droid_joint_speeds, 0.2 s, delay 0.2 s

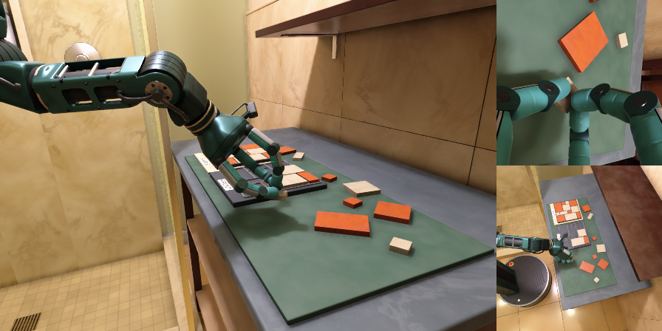R joints 29 -5 97 29 -60 54, 465 -195 81, 54 -55 -64, -39 -84 38, 8, tips 0 -18 153, 1 1 145, -15 8 152. Torso joints 812. Base. Camera 212 -599 271, 43 85 -31, 89 -46 -5

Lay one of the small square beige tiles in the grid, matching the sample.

[-0.29, -0.13, 0.09, 0.18, -0.20, -0.39, 1.00, 0.000, -0.020, 0.010, 0.022, 0.014, 0.014, -0.022, 0.010, 0.017, 0.000, 0.000, 0.000, 0.00]
